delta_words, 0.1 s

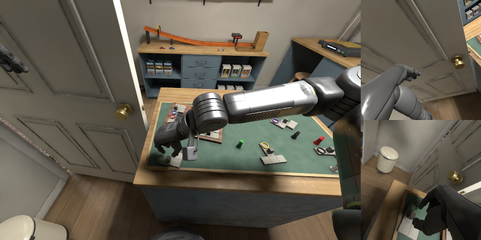R -35 396 245, 0 100 0, -95 0 30, 12, tips 15 28 124, 15 66 125, 7 43 73, -10 41 66, -21 39 60. L -372 140 258, 0 100 0, 14 0 -99, 96, tips 15 12 123, 21 -106 124, 4 -106 125, -13 -107 122, -28 -104 102. Base. Camera 1330, 1 70 71, 100 -1 0

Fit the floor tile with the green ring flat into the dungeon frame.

R left 1 down 3 tipaway 0 open 1t500499500i500500500m500500500r500500499l500500500 L right 0 B500500500
